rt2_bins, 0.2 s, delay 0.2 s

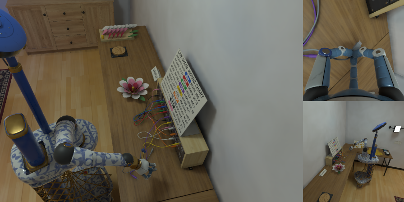R 406 -405 120, 57 -15 -81, 18 -94 30, 1, tips 0 -10 133, 5 2 131, -8 6 133. Base. Camera 27 -902 1430, 38 56 -74, 86 -51 5

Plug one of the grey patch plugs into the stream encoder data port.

0 155 131 124 127 120 122 255 128 130 127 126 127 126 130 127 126 128 128 128
